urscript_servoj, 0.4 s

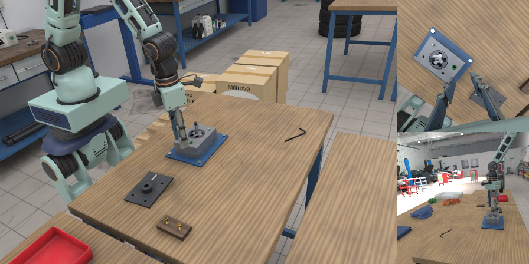R joints -1 22 1 124 4 31 -55, 428 24 977, 3 5 -100, 80 -60 0, 44. Torso joints 437. Base. Camera 928 -589 1477, -49 69 -53, 85 52 -11
servoj([-0.0133, 0.3918, 0.0144, 2.1704, 0.0773, 0.5478, -0.9677])
rq_move(174)
set_torso([0.437])
set_base([0.000, 0.000, 0.0000])

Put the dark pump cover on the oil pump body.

servoj([0.2363, 0.3915, 0.0303, 2.1652, 0.0310, 0.5813, -1.3447])
